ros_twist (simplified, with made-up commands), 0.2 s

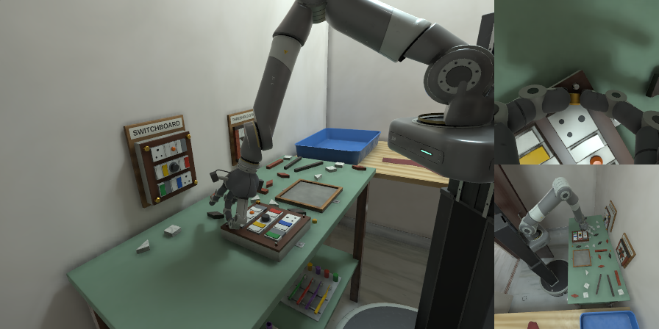R 617 -76 874, 38 7 -92, 32 -94 6, 9, tips 0 -19 157, 30 112 167, 0 13 159, -30 112 167. Base. Camera 532 602 1291, 2 -94 -33, -100 0 -8

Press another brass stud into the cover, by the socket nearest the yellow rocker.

twist: {linear: {x: -0.040, y: 0.002, z: 0.073}, angular: {x: -0.03, y: 0.03, z: 0.02}}
gripper: {position: 0.000}
thumb: {thumb_x: 0.000, thumb_y: -0.012, thumb_z: 0.011}
index: {index_x: 0.000, index_y: -0.014, index_z: 0.008}
middle: {middle_x: 0.000, middle_y: 0.018, middle_z: 0.013}
ring: {ring_x: 0.000, ring_y: -0.029, ring_z: 0.018}
cmd_vel: {linear: {x: 0.000, y: 0.000}, angular: {z: 0.00}}
